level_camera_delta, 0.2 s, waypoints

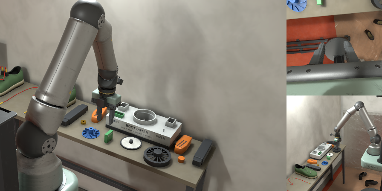R -79 784 1261, 0 100 -1, 90 0 -43, 44. Base. Camera 975, 5 46 89, 100 -10 0

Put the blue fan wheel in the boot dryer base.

R479524543501500500500 B500500500
